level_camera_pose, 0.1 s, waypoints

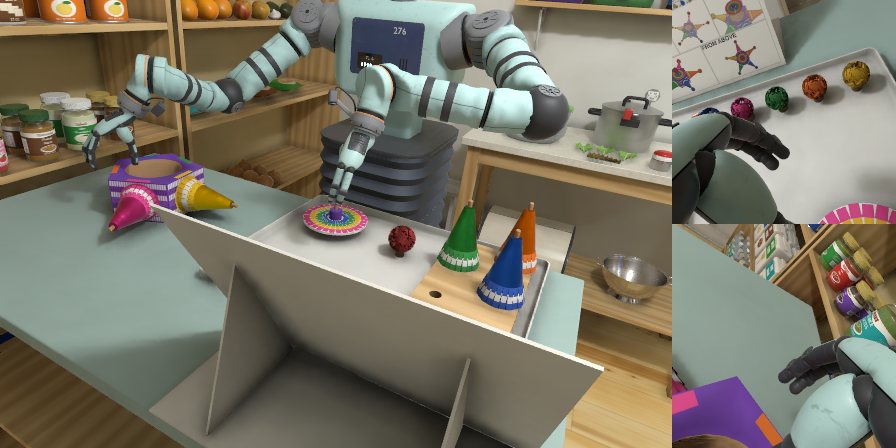R -453 353 926, 0 100 0, -90 0 -43, 65, tips 12 0 105, 18 78 105, 3 79 105. L 23 334 816, -25 93 28, 12 -25 96, 65, tips 12 0 104, 18 -78 105, 4 -78 105. Base. Camera 470, 3 45 89, 100 -6 0
R387588482500600500410500457065t500500500i500500500m500500500 L506583454475593528512475596065t500500500i500500500m500500500 B500500500

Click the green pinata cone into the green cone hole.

R391589477500600500429500430066t500501500 L530576446509598516505484599065t499500500
